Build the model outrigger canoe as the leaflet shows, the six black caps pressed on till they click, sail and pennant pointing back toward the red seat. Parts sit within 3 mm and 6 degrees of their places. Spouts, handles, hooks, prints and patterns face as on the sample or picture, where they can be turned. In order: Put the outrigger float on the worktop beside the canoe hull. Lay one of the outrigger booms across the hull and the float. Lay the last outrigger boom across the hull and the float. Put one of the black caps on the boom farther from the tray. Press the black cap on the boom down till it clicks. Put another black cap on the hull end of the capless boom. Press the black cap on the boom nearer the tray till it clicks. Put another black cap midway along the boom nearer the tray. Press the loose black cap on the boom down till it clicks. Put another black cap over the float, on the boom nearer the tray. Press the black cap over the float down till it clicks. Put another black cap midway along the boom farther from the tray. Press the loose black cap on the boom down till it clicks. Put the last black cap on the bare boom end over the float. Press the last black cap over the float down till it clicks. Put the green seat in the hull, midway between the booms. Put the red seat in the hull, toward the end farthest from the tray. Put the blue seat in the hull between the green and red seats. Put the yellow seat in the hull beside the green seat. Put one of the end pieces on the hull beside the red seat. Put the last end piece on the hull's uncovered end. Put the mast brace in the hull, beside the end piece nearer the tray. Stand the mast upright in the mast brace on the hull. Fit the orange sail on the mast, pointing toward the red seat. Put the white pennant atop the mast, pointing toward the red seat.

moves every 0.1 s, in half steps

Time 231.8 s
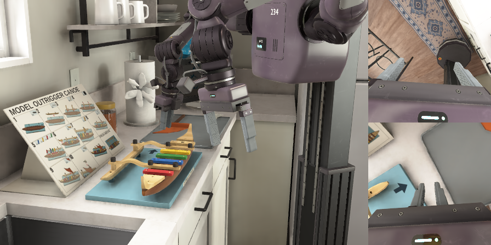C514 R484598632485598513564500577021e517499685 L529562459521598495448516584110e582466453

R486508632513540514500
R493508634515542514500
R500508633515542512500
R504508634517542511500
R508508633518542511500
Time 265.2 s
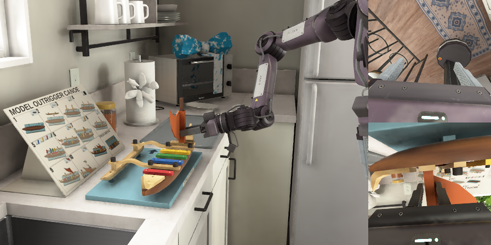C514 R501591591406527523476499403028e582522631 L594563411521598495448516584110e647467405

R500498500
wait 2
R503498501
hold
R504498501
R520494495
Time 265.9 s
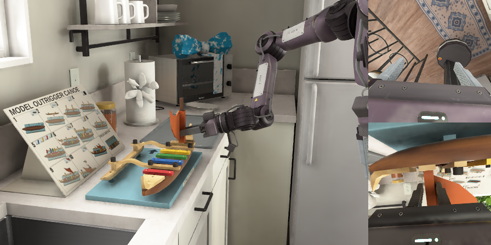C514 R501591591406527523476499403028e582522632 L593563411521598495448516584110e647467405

R537486491500500500503
R545464491
R543442496500500500500
R528440514498498494500
R515448537496494489500
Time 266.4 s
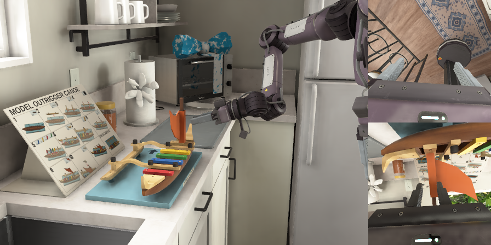C514 R510579592407531521477499403031e587516637 L594563410521598495448516584110e647467405

R510472558497492484500
R511500573495492479500
R526516586495490472500
R549522599494486464500e609412528
R569526605492486460500e612422516
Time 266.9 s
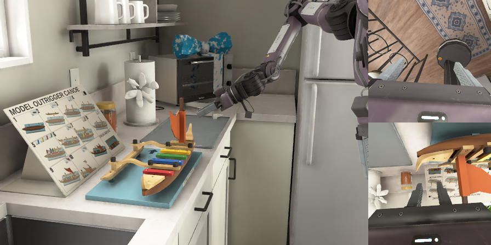C514 R517581615416554510487499401031e611491649 L593563411522598495448516584110e647467405

R579526606494486460500e592434502
R578524602497486461500e570444495
R573522595498486463500
R560518574498490471500
R542510549500492481500
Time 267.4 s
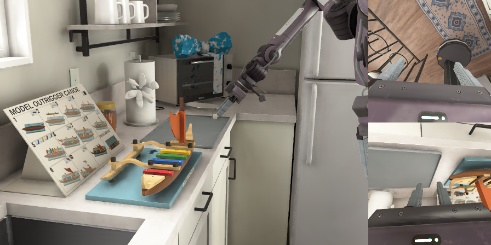C514 R536587639437578500498498400031e629476648 L594562411521598495448516584110e646467405

R526504525500496489500
R512500511
hold
hold
R501498497
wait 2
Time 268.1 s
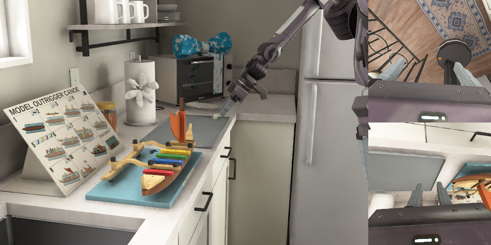C514 R538587642440580500499498400031e630475647 L593563411521598495448516584110e646467405

R501500497
hold
R501498497
hold
hold
B500499500
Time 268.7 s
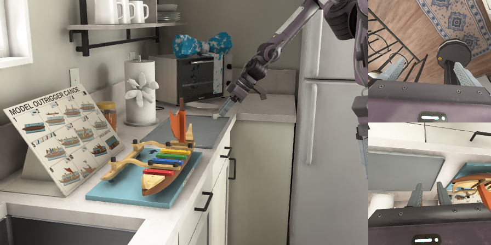C514 R538587641440580500499498400031e630475648 L593563411521598495448516584110e646467405

B502494500
B505484500
B508474500
B510465500
B512457500
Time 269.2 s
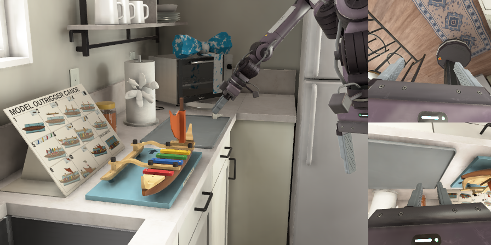C514 R530587651439580500499499400031e623475656 L586563421521598495448515584110e640467413

B514451500
B515448500
B516447500
B516447500
B515449500
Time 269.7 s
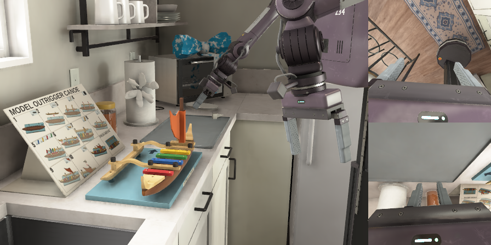C514 R511587677440580500499498400031e606475680 L567562446521598495448516584110e622467437

B514453500
B512459500
B510467500
B507475500
B505485500
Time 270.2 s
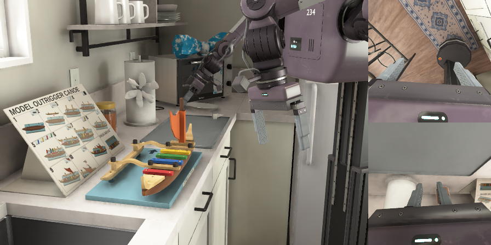C514 R499588693440580499499498400031e593475698 L555562462522597495449516584110e609467455

hold
hold
hold
hold
hold
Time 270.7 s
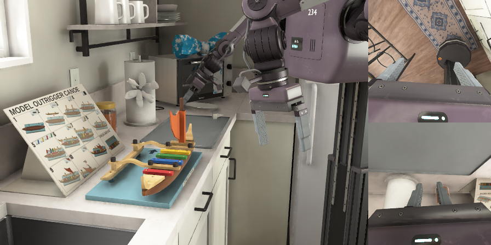C514 R500587692439580500499499400031e592475699 L556563461521598495448516584110e608467456

hold
hold
hold
hold
R506498500
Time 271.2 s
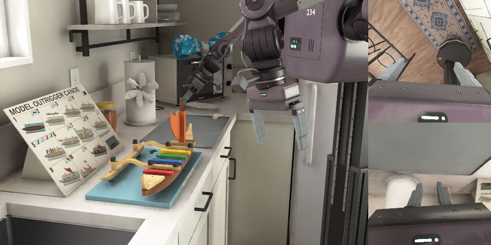C514 R499587693440580499499498400031e592475699 L555562462522598495448516584110e608467456

R515502514501498496500
R526508533500496487500
R543514557501492478500
R561520578501490472500
R574524591502488470500
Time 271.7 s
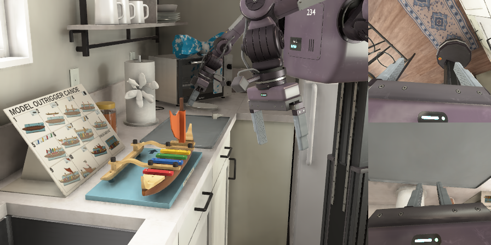C514 R510591707455589497505499400031e591472698 L555563462521598495448516584110e608467456

R579526598503486467500
R578524596505486465500
R575522593505488466500
R568520584507490470500
R561518576505490473500
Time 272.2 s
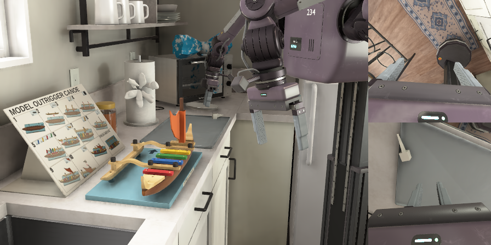C514 R530598733484599497517499401031e582473698 L555562462521598495448516584110e608467456

R553516566507490477500
R546516554506492481500
R537520540504494486500
R525524529503496490500
R515522518504498492500
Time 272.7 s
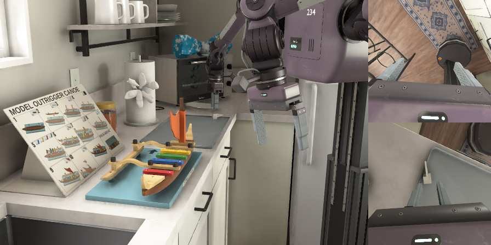C514 R539604745499600500523500403031e574480699 L555562462521598495448516584110e608467456

R506516506
R502508499
hold
hold
R504498499
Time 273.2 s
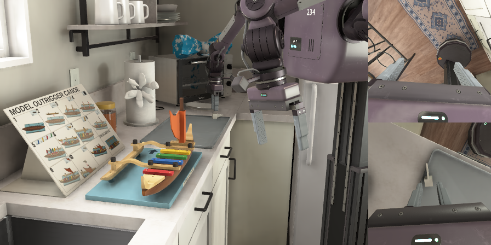C514 R540606746500600500523500403031e572482699 L555563462521598495448516584110e608467456

hold
R502504499
R501514502499498503500
R501524502
R503528501
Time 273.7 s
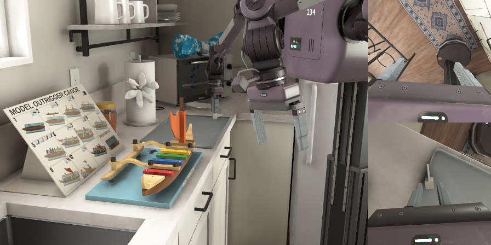C514 R539609746499600500524500403031e571485699 L555563462521598495448516584110e608467456

R504526499
R502518499
R504512499
hold
hold
hold
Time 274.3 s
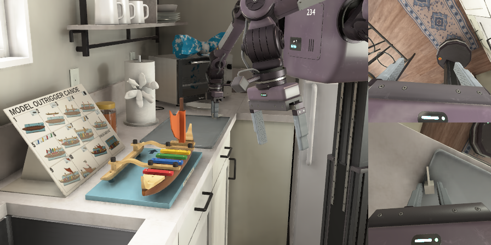C514 R540614746499600500524500403031e569488699 L555563462521598495448516584110e608467456

R502498499500500500496
hold
hold
hold
R504498499500500500496
hold
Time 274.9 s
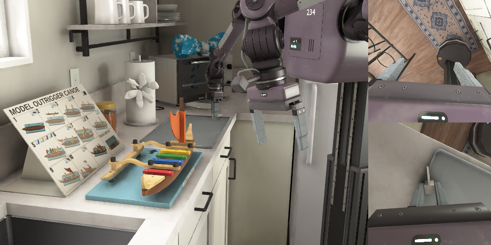C514 R539614746500600500524500403023e569489699 L555562462521598495448516584110e608467456

R504498499500500500496
hold
R502498499501500502496
hold
hold
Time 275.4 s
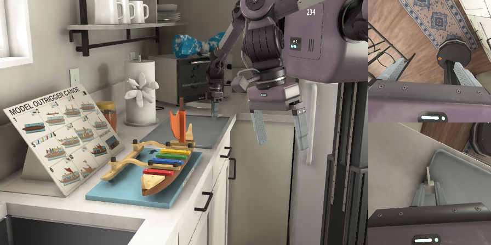C514 R540614746499600500524500403020e569488699 L555562462521598495448516584110e608467456

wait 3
R504498499
hold
R504498499
hold
hold
R503478497
R502458493500496500500
R496452472500478500500
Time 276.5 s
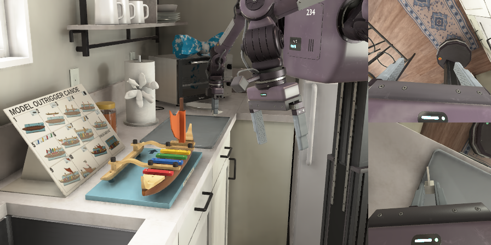C514 R540609745499600500527500404019e571484699 L555562462521598495448516584110e608467456

R490456446500460500500
R484462431500448500500
R482466424500442500500
R482468419500438500500
R483470421500438500500
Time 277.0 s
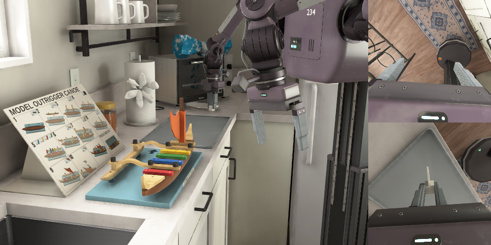C514 R534599725499600500572501431019e574471696 L555563462522598495448516584110e608467456

R483470421500438500500
R482468419500438500500
R482468419500438500500
R482470419500440500500
R483470421500440500500
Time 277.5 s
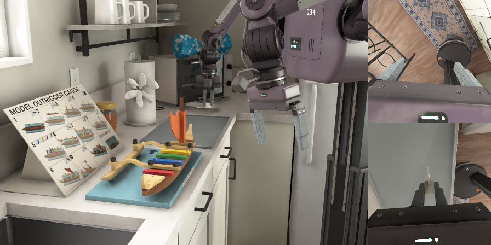C514 R529591703499600500599501483019e574461691 L555563462521598495448516584110e608467456

R483468421500438500500
R482468419500438500500
R482468419500440500500
R483468421500440500500
R483470421498438501500
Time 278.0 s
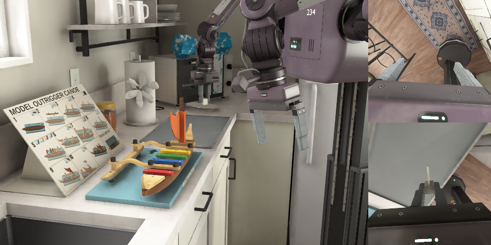C514 R523582681499600500591501542019e572454686 L555563462521598495448516584110e608467456

R483468421498438501500
R483468421500440500500
R481470420500438500500
R482470419500438500500
R483468421500440500500
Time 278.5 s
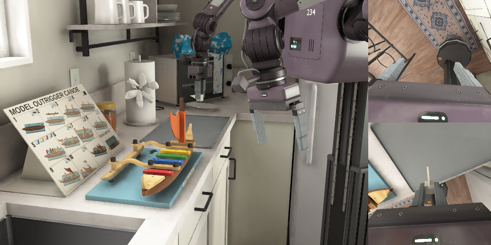C514 R518575661499600500556500583019e568451682 L555563462521598495448516584110e608467456

R483468421500440500500
R483470421498438501500
R483470421498438501500
R483470421500440500500e461506484
R481468422500440500500e459504478
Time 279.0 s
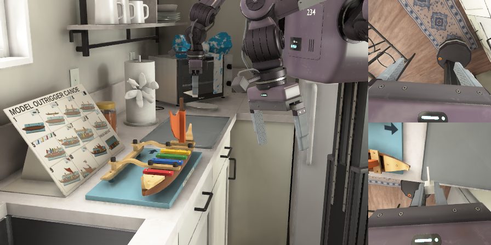C514 R512566637499600500494500600019e559450677 L555563462521598495448516584110e608467456

R481468422497438499500e458500472
R482468419497438499500e457500468
R482470419498438501500e454508472
R481470422498438501500e452514472
R483468421500440500500e449516469
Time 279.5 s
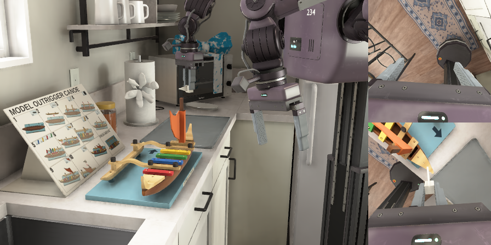C514 R507557615501600499439501579019e548451670 L555563462521598495448516584110e608467456

R482468424500440500500e451514462
R483470427498442501500e456510458
R485474431498446501500e461508456
R488478441500454500500e462510458
R490484448500460500500e465514461
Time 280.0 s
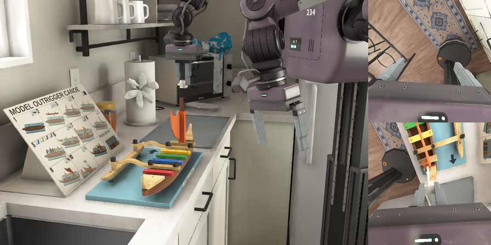C514 R502551597501600500410501543019e537454659 L555563462521598495448516584110e609467456

R492494458498466501500e473508465
R494504470498474501500e477510472
R497510484500486500500e479516482
R501514496500496500500e484518491
R501510502
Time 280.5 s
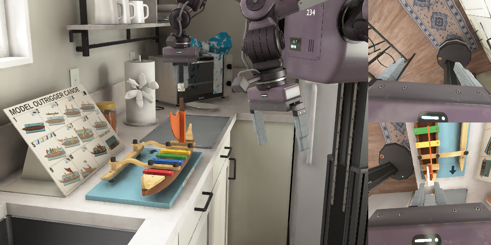C514 R500553590501600500403501524019e531457654 L555563462521598495448516584110e609467456

hold
hold
hold
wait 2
R501500504
hold
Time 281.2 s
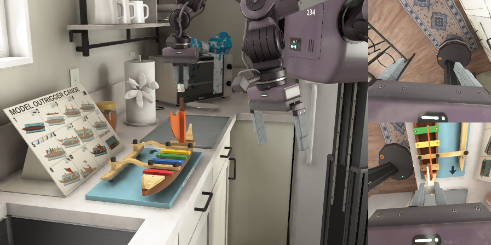C514 R500553590501600500403501524019e531458654 L555563462521598495448516584110e609467456

hold
hold
R502506506
R503514508501498502500
R503520508
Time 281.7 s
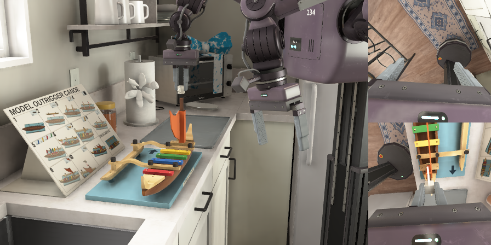C514 R500555591500600500403500523019e531458655 L555563462521598495448516584110e609467456

R504522505
R503520503
R503516501
R503518501
R503520503
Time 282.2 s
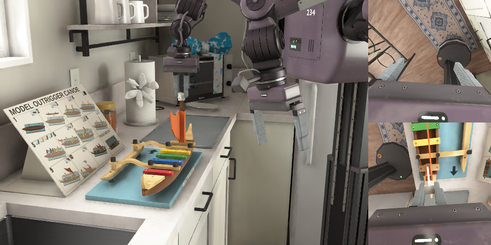C514 R501561591500600500403500523019e529460654 L555563462521598495448516584110e609467456

R506516504
R508510506
R506506504
R502502499
R501500496
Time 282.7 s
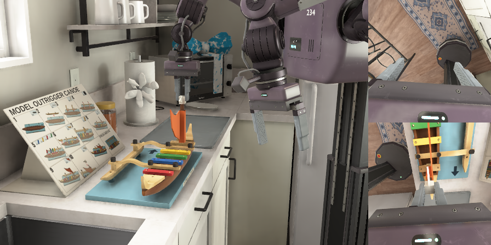C514 R501563592500600500403500523019e529461654 L555563462521598495448516584110e609467456

R501500496
R501500497
hold
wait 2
R501498504500500500510
R501498502500500500509
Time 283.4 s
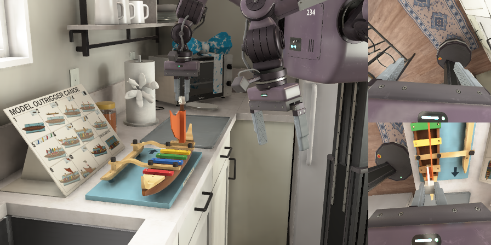C514 R501564591500600500403500523019e528461653 L555563462521598495448516584110e609467456

hold
R503500501
hold
hold
hold
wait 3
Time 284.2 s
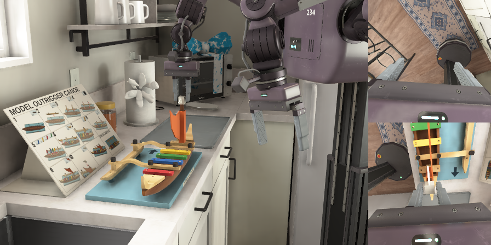C514 R501564591500600500403500523028e528461653 L555563462521598495448516584110e609467456

R503480501
R504462501500500500540
R508448497500500500540e510486503
R514444491500500500540
R531460474500500500540
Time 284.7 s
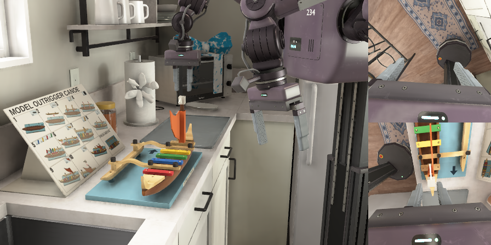C514 R502553589500600500403500523038e531458654 L555563462521598495448516584110e609467456

R549480458500500500540
R559492445500500500540
R561494445500500500540e487496458
R557496451500500500540e475518466
R549496458500500500540e461546473
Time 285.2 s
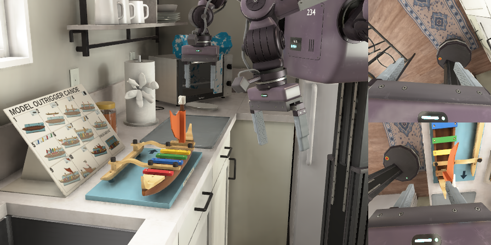C514 R517550575500600500403500523068e529456646 L555563461521598495448516584110e609467456

R539496467499500498540e456564477
R529498475499500498540e457574479
R522498484498500501527e468562486
R516498492498500501500e482536491
L503498503
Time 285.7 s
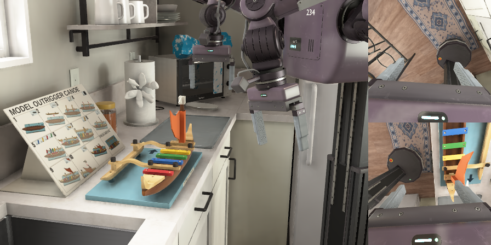C514 R524550569500600499403500523109e520471642 L555563462521598495448516584110e609466456

hold
R503500503
hold
hold
hold
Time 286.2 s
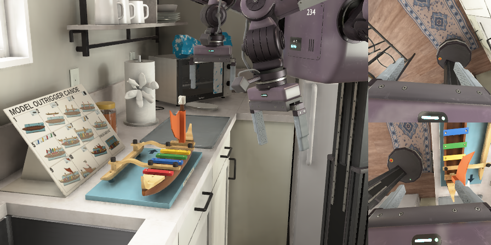C514 R525550568500600499403500523110e520472642 L555563462521598495448516584110e609466456

hold
hold
hold
hold
hold
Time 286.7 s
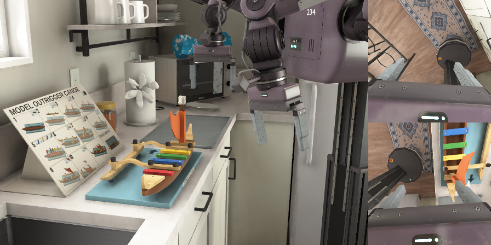C514 R525550568500600499403500523110e520472642 L555563462521598495448516584110e609466456

hold
hold
hold
hold
hold
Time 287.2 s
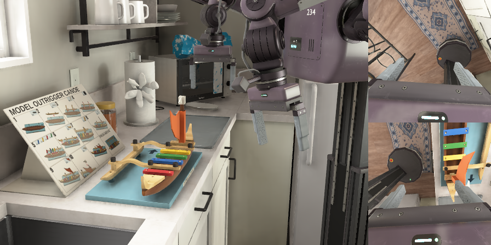C514 R525550568500600499403500523110e520472642 L555563462521598495448516584110e609466456

done
